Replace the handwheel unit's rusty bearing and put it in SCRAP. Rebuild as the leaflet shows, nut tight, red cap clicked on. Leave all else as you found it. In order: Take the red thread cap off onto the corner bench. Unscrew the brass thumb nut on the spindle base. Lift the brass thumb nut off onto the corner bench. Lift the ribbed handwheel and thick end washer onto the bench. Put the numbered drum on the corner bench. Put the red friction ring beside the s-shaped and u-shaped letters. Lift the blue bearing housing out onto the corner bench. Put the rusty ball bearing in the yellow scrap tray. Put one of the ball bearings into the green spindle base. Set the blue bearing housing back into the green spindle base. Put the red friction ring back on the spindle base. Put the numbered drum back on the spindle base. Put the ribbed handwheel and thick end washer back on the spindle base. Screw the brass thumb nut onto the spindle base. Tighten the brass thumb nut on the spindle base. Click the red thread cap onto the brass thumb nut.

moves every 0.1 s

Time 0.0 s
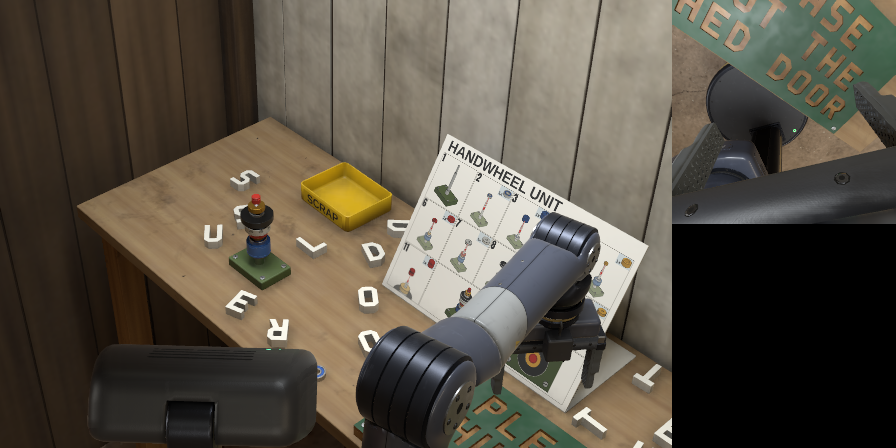C538 R567766504500600500600500509110e519696435

hold
B502501500
B506505500
B511510500
B516515500
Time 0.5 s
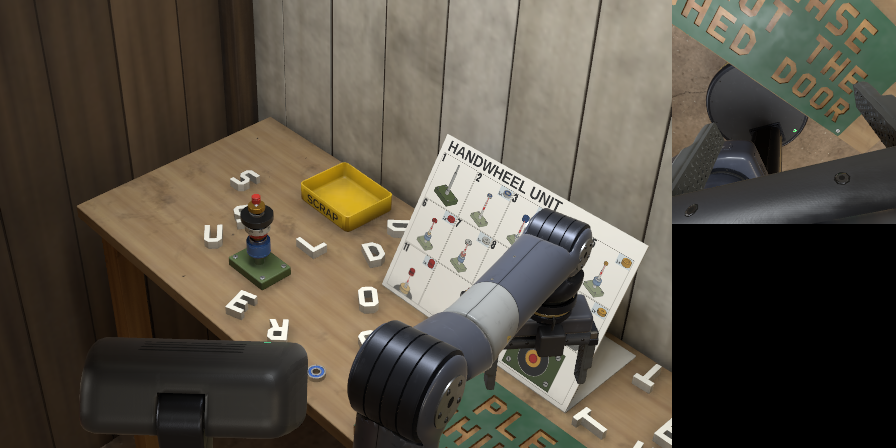C538 R564766507500600500600500509110e517696438

B522520500
B528525499
R499500501 B532529499
B536532500
B540536500
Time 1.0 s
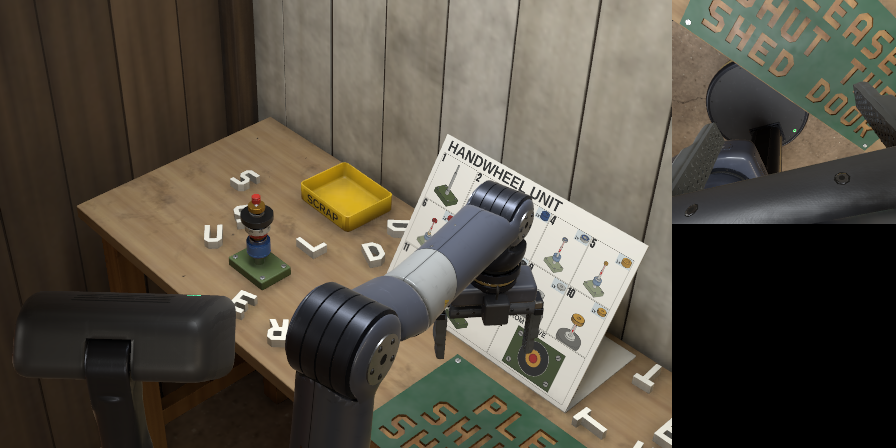C538 R548766522500600500600500509110e502696452

B544540499
B547542499
B549543500
B551545500
B552547499
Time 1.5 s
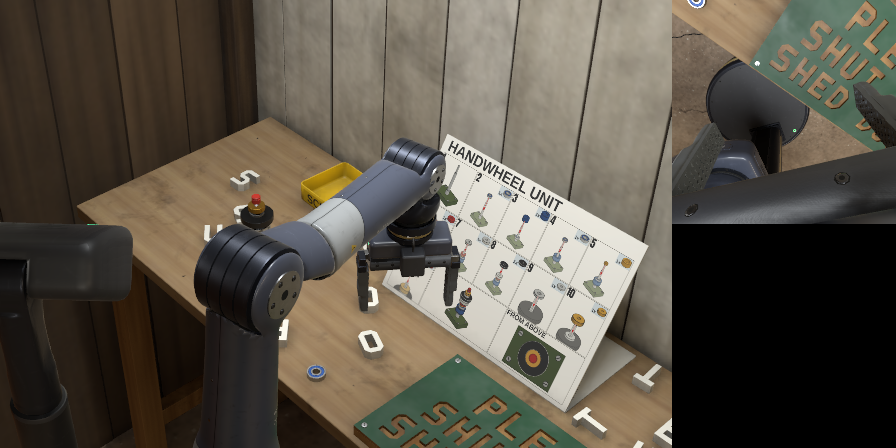C538 R522767547500600500600500509110e477696476

B553548499
B554548499
B553547500
B551546500
B550546499
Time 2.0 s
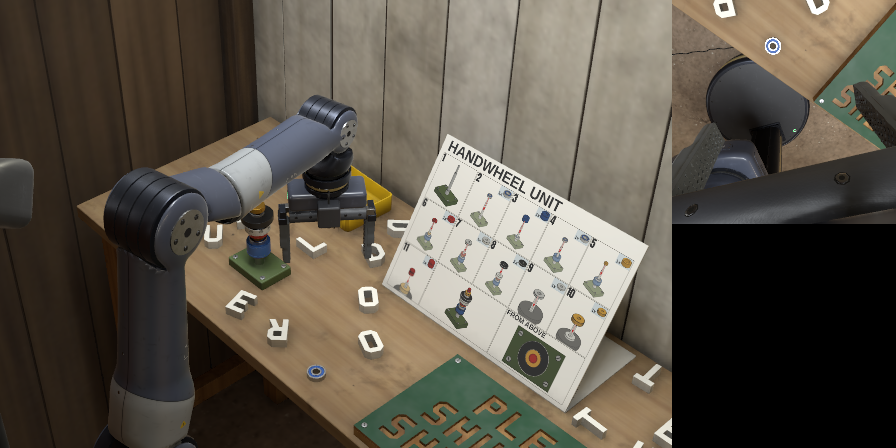C538 R497766571500600500600500509110e448696503

B547542499
B545540500
B541537500
B538534499
B534530499
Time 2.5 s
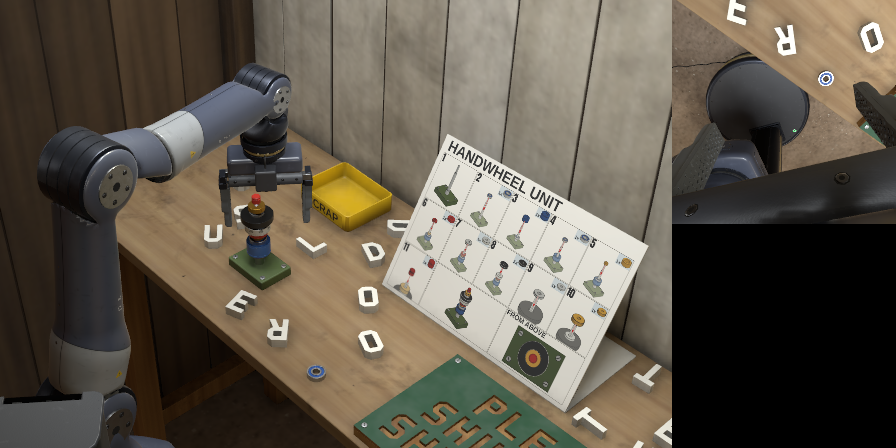C538 R474766593500600500600500508110e425696525

B529526500
B524522500
B519517500
B514512500
B508507500
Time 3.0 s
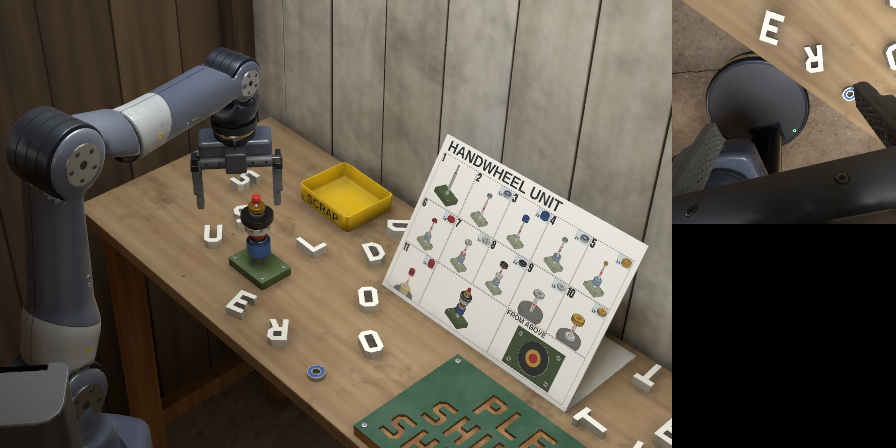C538 R462767604501600500600500508110e413696536

hold
B500500500
B501501500
B502502500
B503502500
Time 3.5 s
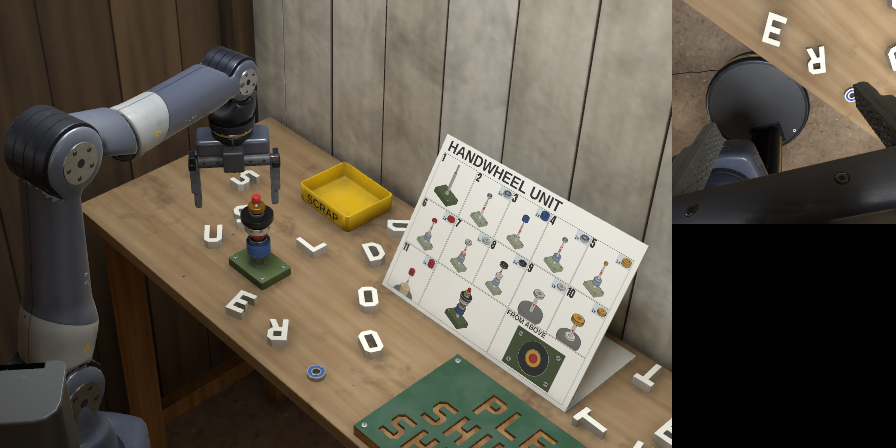C538 R461766605500600500600500508110e412696537

B503503500
B504503500
B505504500
B505505500
B505505500
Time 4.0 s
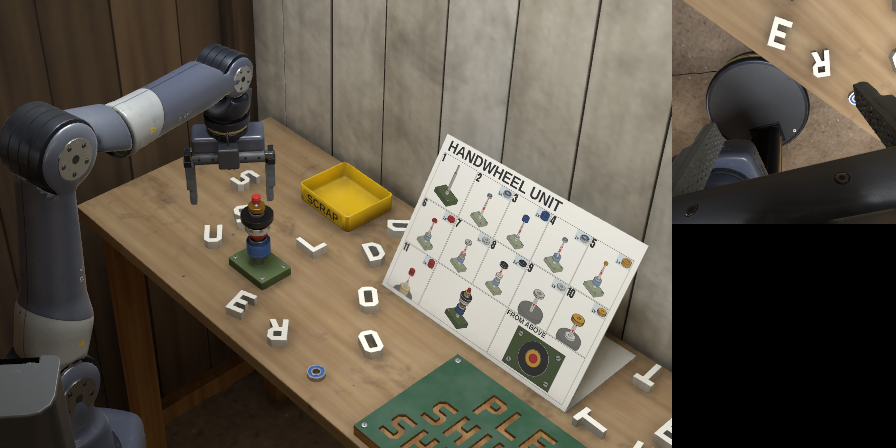C538 R459767608500600500600500508110e410696539

B506505500
B507506500
B507506500
B507506500
B507507500
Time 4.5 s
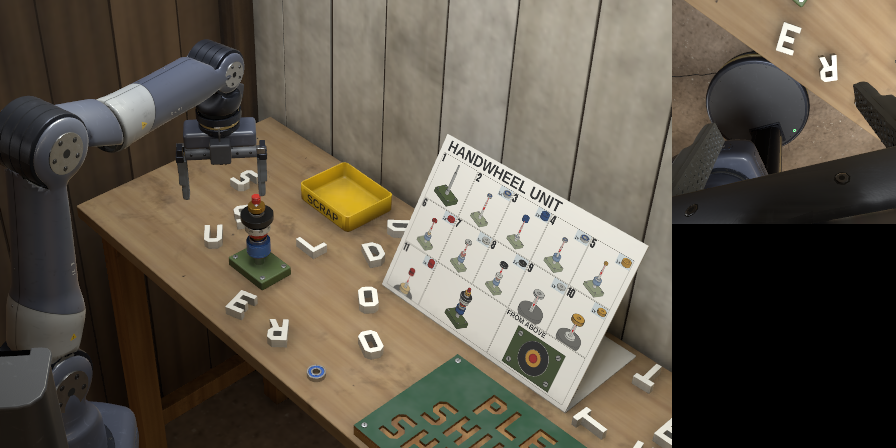C538 R455766611500600500600500508110e407696543

B508507500
B508507499
B508507499
B508507500
B508507500
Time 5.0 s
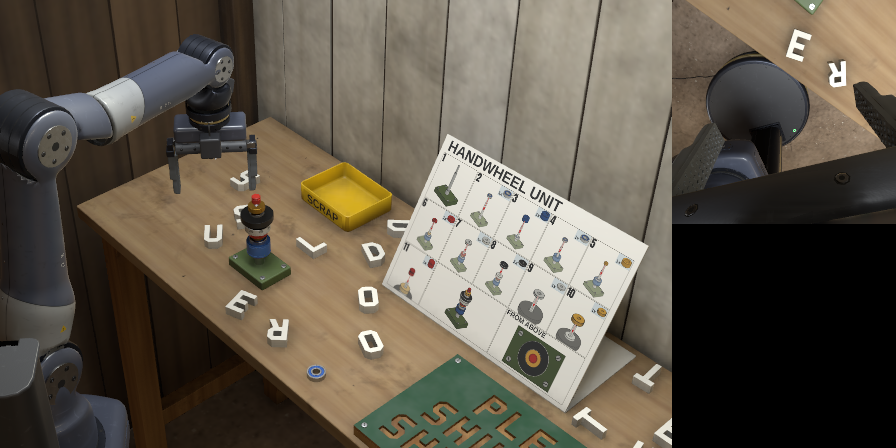C538 R451766614500600500600500508110e403696547

B508507500
B508507500
B508507500
B507507500
B507507500
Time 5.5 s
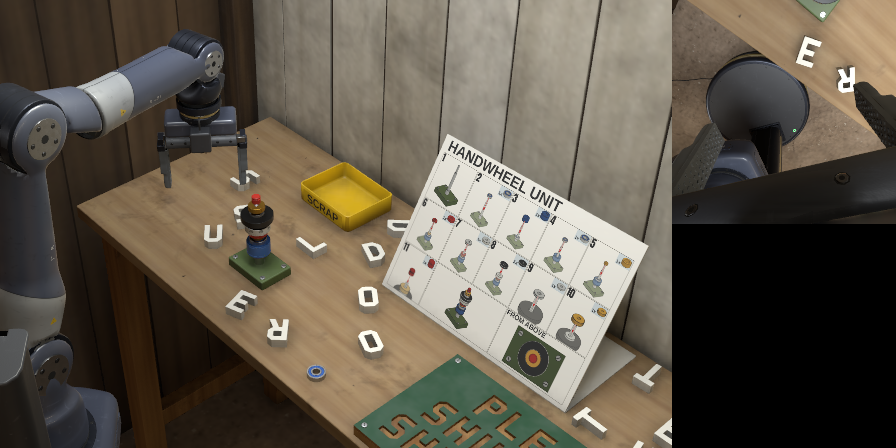C538 R447767619500600500600500508110e399696551

B506506500
B506505500
B506505500
B506505500
B505504500
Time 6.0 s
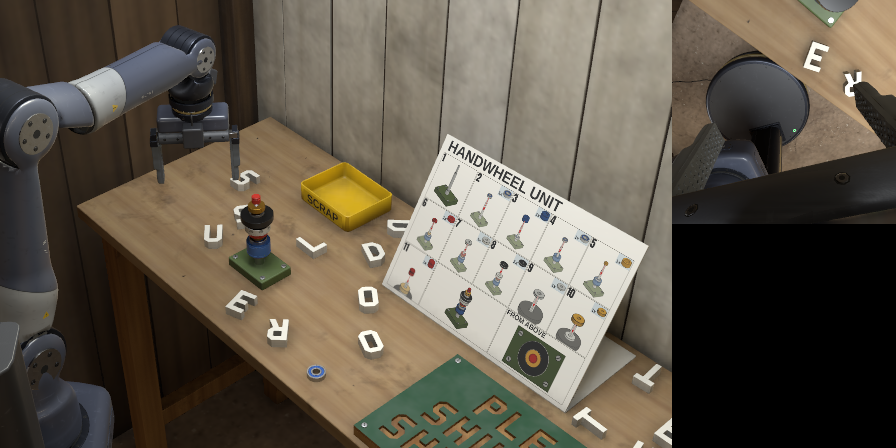C538 R444766622500600500600500508110e395696554

B504503500
B503503500
B502503500
B502502500
hold
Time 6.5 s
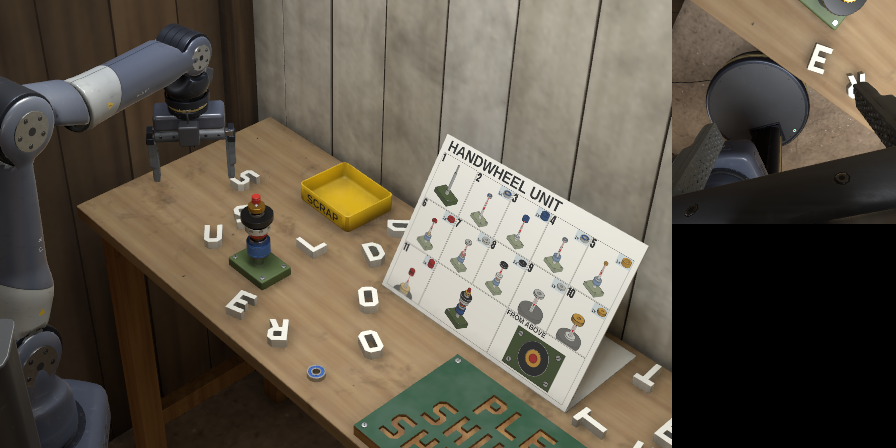C538 R442766623500600500600500508110e394696555

B501501500
hold
hold
hold
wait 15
R500500500
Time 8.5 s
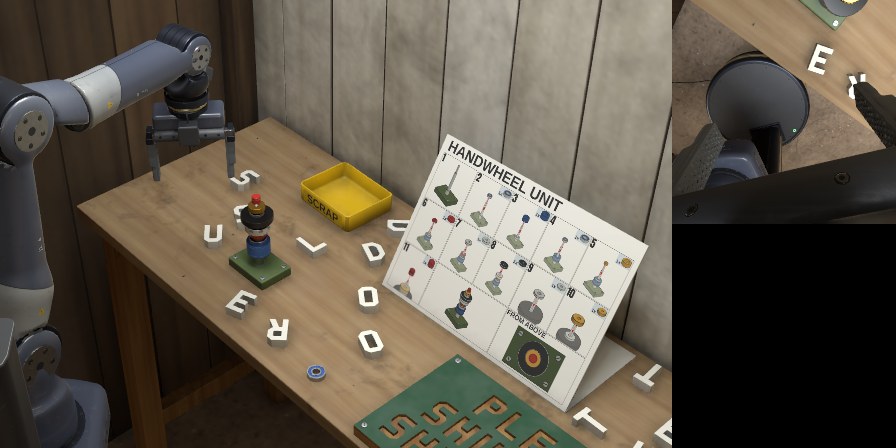C538 R442766623500600500600500508110e393696555

R503502502500503500500
R506504504500506500500
R511508508500510500500
R516512512500515500460
R519515514500518500460
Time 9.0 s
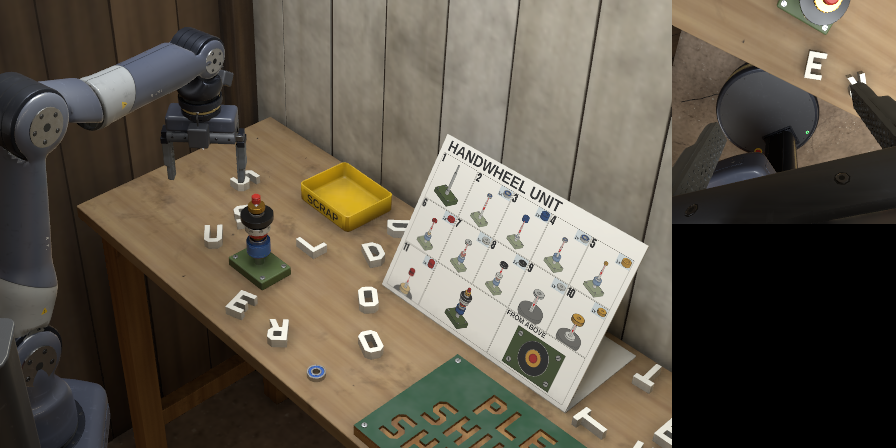C538 R448771628500600500599500490101e397697560

R520516515500518500460
R520516516500519500460
R520516515500519500460
R520515515500518500460
R520515515501518500460
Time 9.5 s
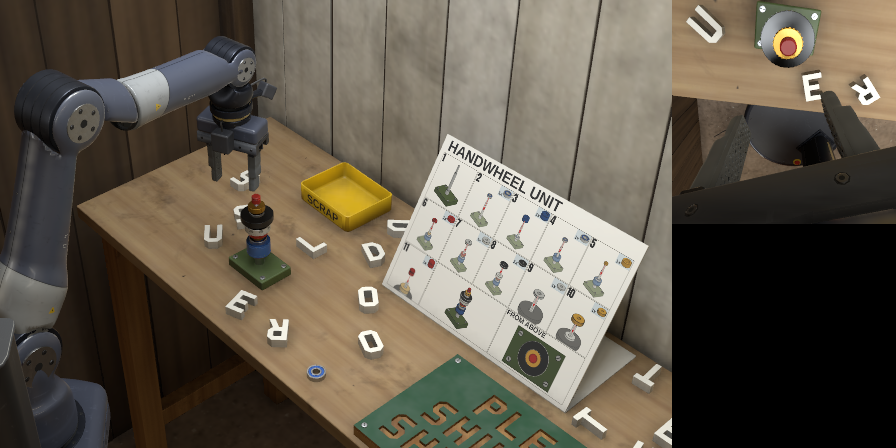C538 R459779636500600499590500456056e407703571

R520515515501518500500
R518513513500516499500
R513510509500512499500
R508506506500508500500
hold
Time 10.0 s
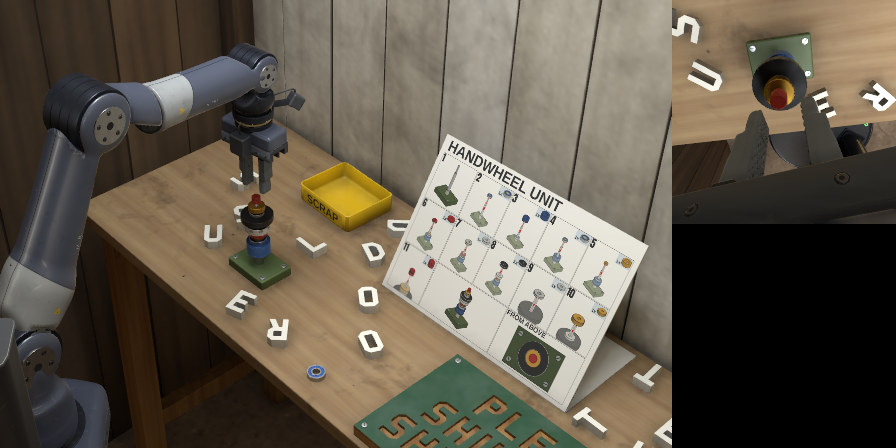C538 R466785642500600500578500437030e414708578

R501500500
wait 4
R499499499
hold
hold
hold
R498508501
R496516502
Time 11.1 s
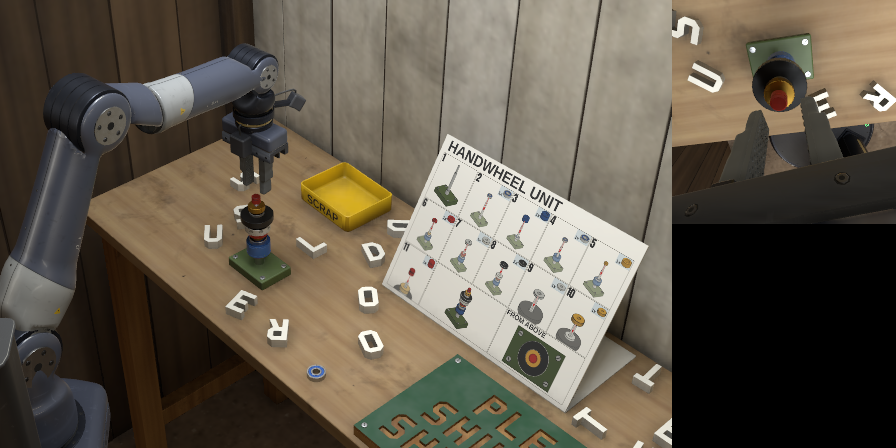C538 R466786642500600500577500436030e414709578

R497519501
R499517500
R500509500
hold
hold
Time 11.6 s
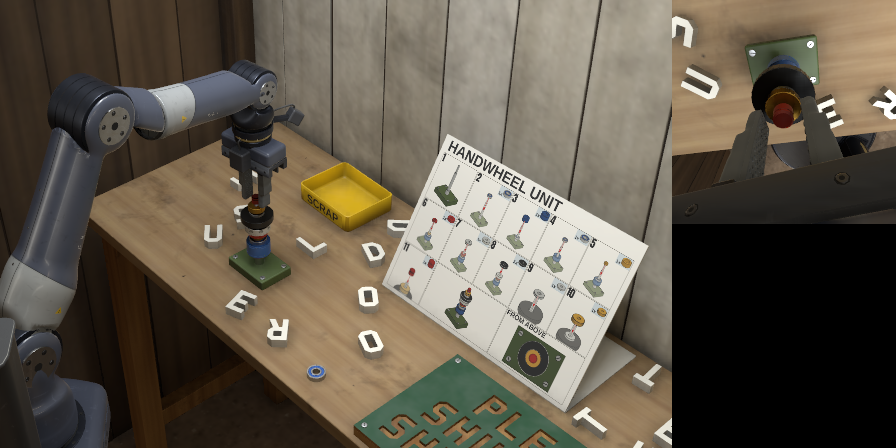C538 R465793643500600499577500437030e415710580

R499500499501499500470
hold
R500499499
hold
hold
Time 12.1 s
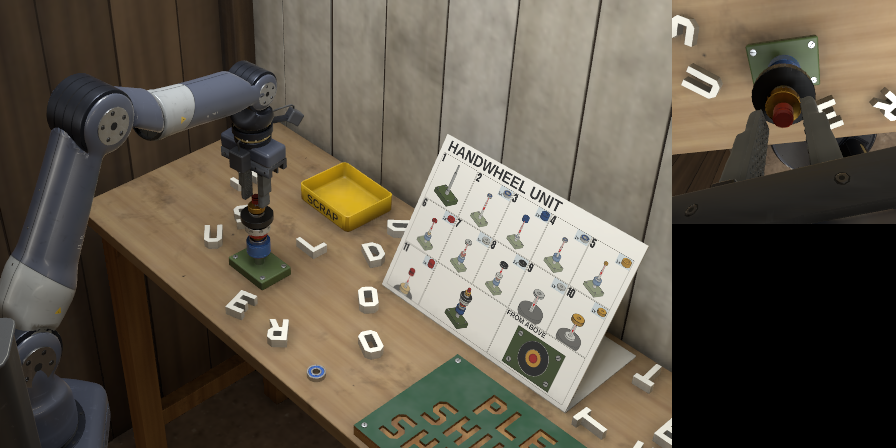C538 R465793642500600500578500437026e415709579

hold
hold
hold
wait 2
R500495499
R499490499
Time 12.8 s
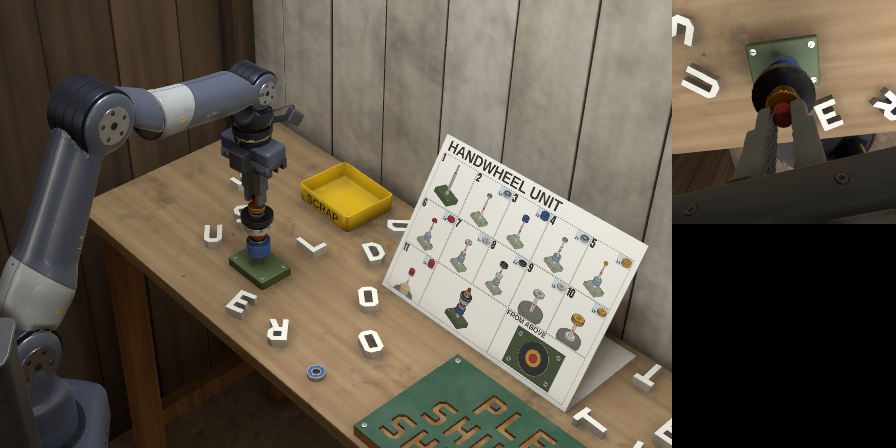C538 R465793642499600500578500437015e415709580

R499484499
R499477499
R499485499
R500490500
R500494499
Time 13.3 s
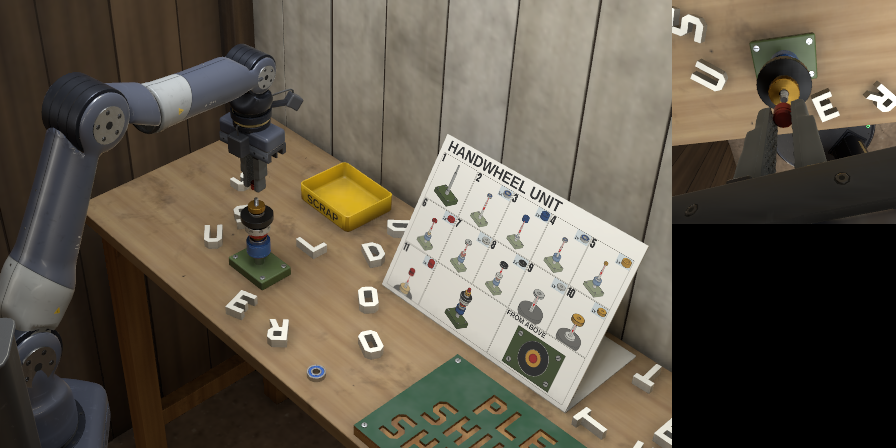C538 R465785643500600500578500437015e414708578

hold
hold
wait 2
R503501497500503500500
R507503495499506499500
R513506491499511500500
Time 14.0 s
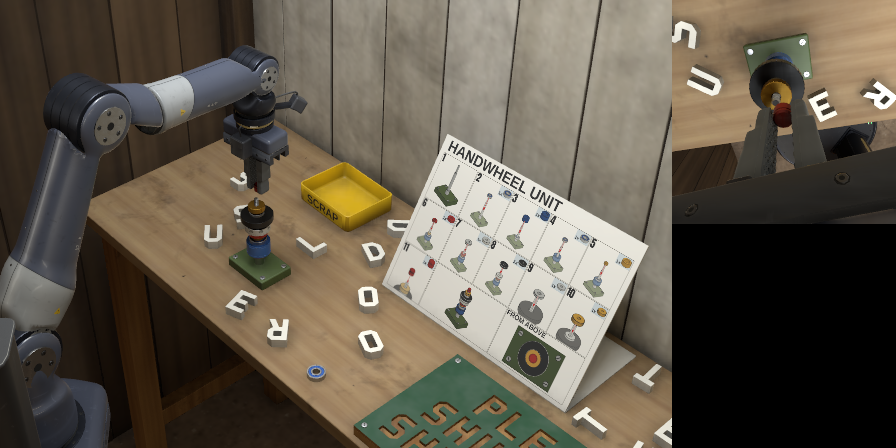C538 R467786641500600499573499432015e414708578

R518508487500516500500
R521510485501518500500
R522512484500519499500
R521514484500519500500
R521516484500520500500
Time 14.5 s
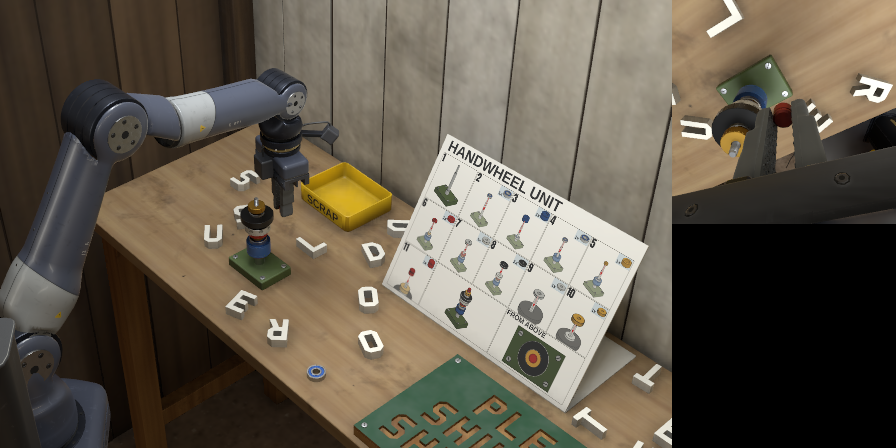C538 R479793633500600500546500411016e420710577

R521517485500519500500
R521518485500519500500
R520520486500520500500
R519522486500520499500
R518524487500519499500
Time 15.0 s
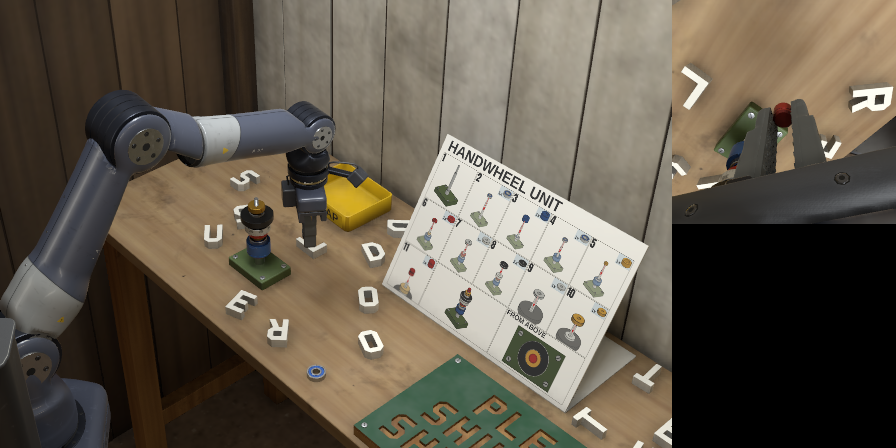C538 R490804625500600500510500401015e428715576

R517525488500519500500
R515528489500519500500
R514531490500520500500
R510533492500519499500
R508535494500518499500
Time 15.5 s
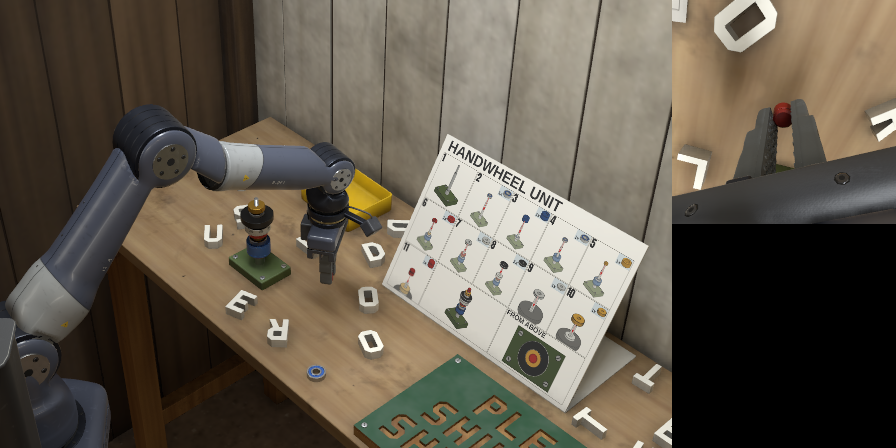C538 R498821620500600500474500403015e436721577

R504531496500516500500
R502525497500512500500
R500518499500506500500
R499513500
R499506500
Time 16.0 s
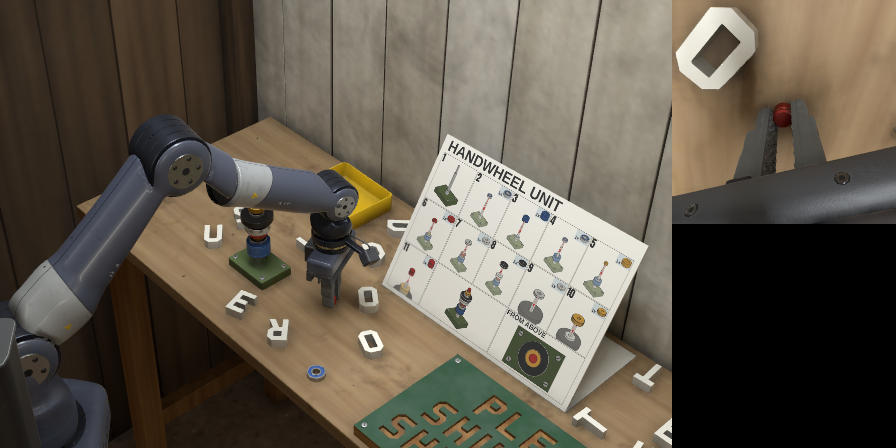C538 R499832620500600500460500408015e441727580

hold
hold
R499500499500500500514
hold
hold
R500499500
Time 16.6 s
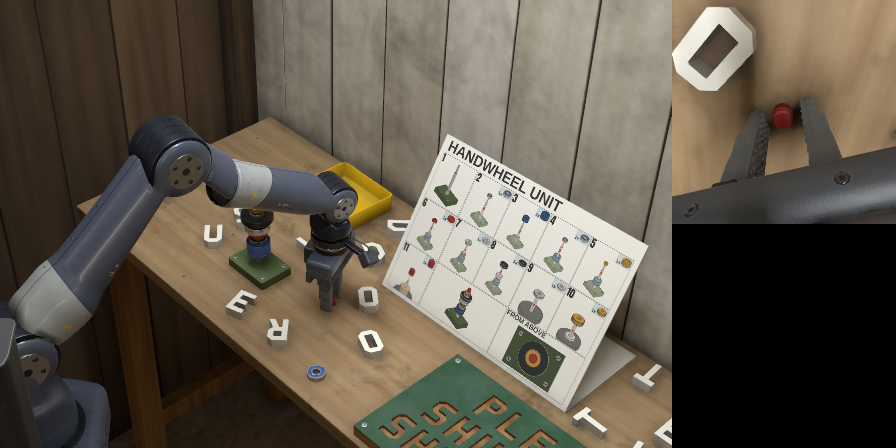C538 R499833620500600500461500408029e441727580

R500497500500500500514
R500492500
R499484500500502500500
R497475501500508500500
R494468503500514500500
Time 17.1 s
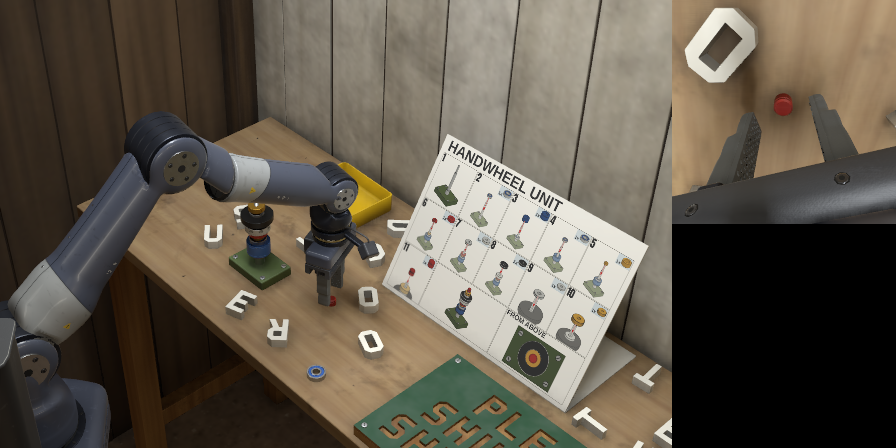C538 R498827620500600500456500410043e439724578

R488464506500517500500
R482463509500518500500
R475463513500519500500
R471466516499519500500
R466468519499519500500
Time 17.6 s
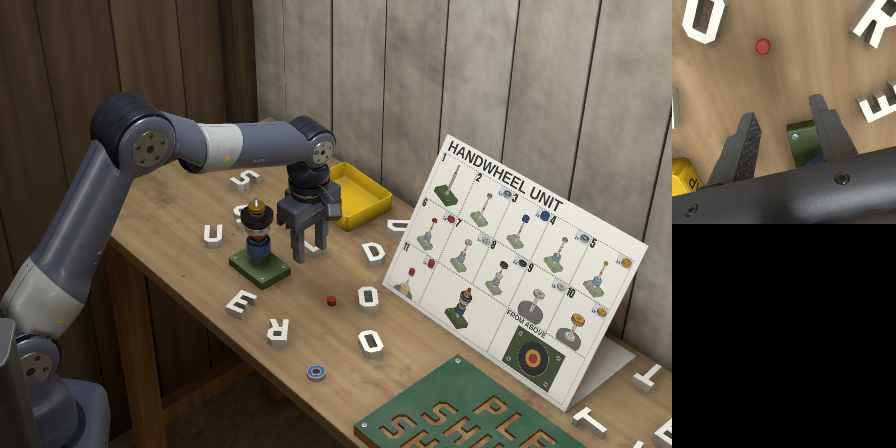C538 R488807626500600500428500431043e428715577

R463472521500519500500
R461476523500518500500
R462481523500517501500
R471490521500512501500
R482499516500505500500
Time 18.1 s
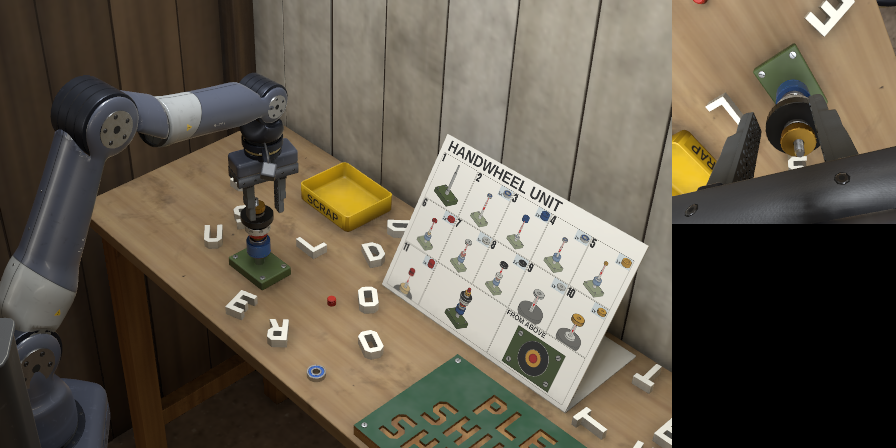C538 R470796637500600500411500455043e416709578

R489504514
R493506511501499500500
R497504506
R499501501
hold
R500499499500499500460
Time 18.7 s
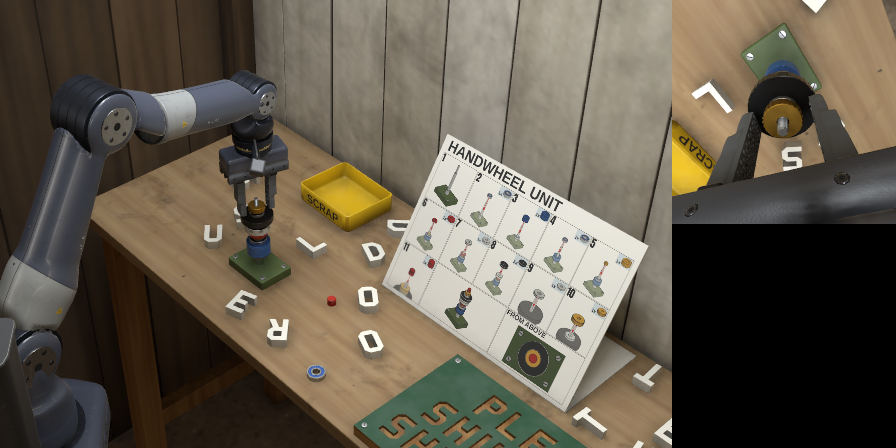C538 R465798643500600500410500456043e416710581

R500500500500499500460
R500500500500500500460
R499499499500500500467
R499499499
hold
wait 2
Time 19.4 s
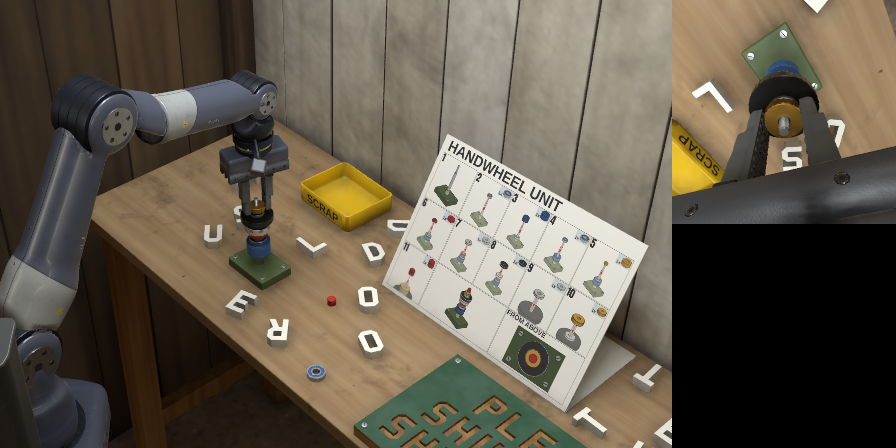C538 R466798643500600500410500456028e416710581

R499499499500493500500
R499499499500482500500
R499499499500465500500
R499499499500451500500
R499499499500445500500
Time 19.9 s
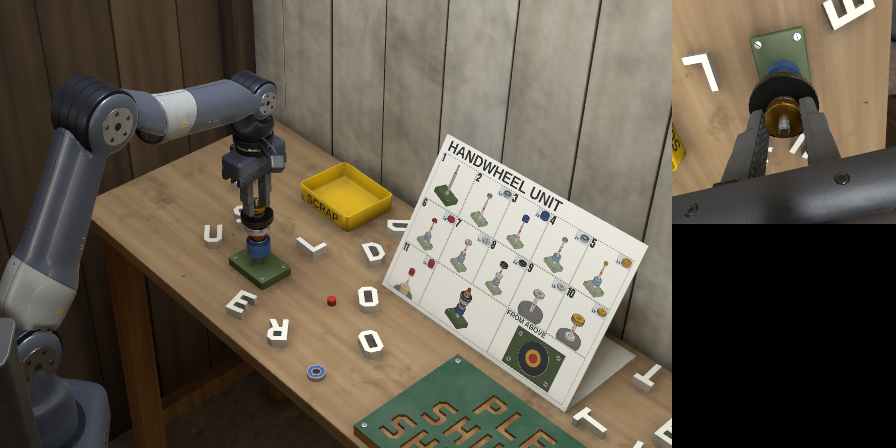C538 R466798643500600500440500420028e416710581

R499499499500444500500
R499499499500444500500
R499499499500445500500
R499499499500445500500
R499499499500443500500
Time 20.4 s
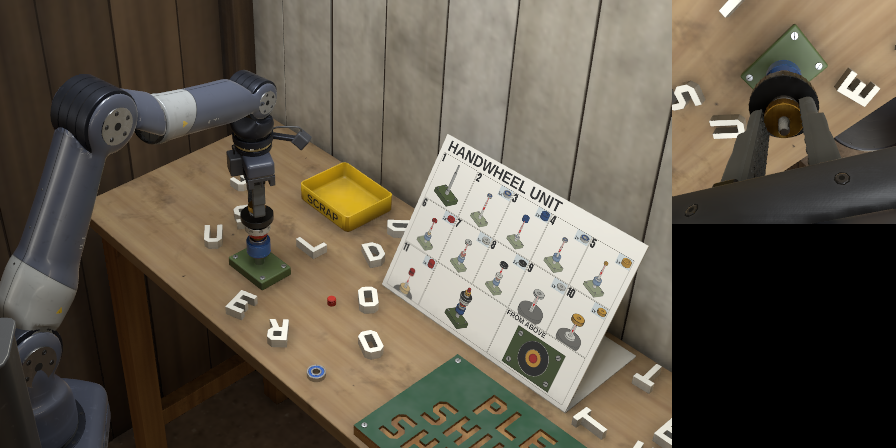C538 R466798643501600500539499408028e416710581

R499499499500445500500
R499499499500444500500
R499499499500445501500
R499499499500445501500
R499499499500445500500
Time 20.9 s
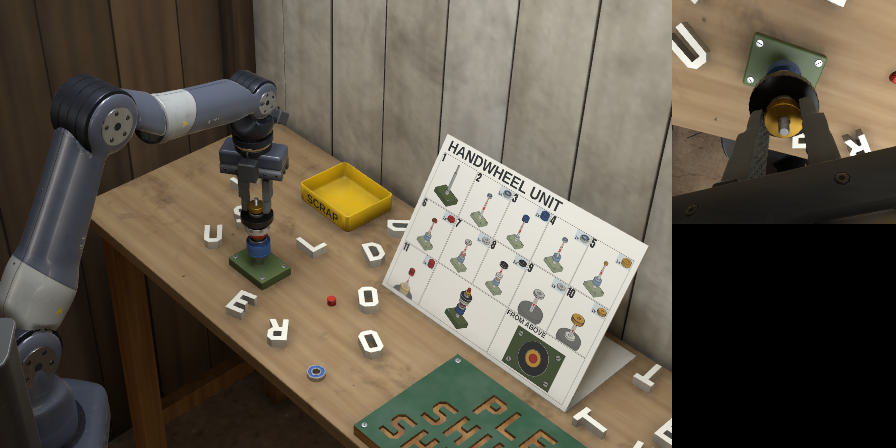C538 R466798643500600500599500487028e416710581

R499499499500445500500
R499499499500443500500
R499499499500445500500
R499499499500445500500
R499499499500444501500
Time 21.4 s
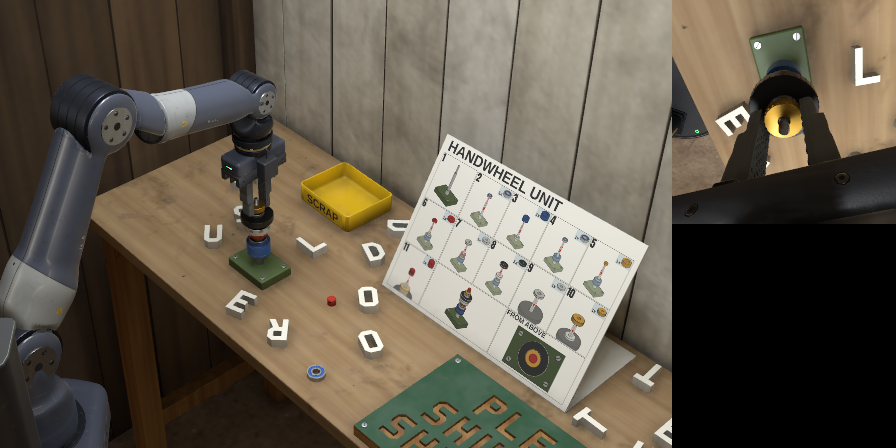C538 R465798643501600500561500579028e416710581

R499499499500445501500
R499499499501445500500
R499499499501445500500
R499499499500448500510
R500499499500467500500
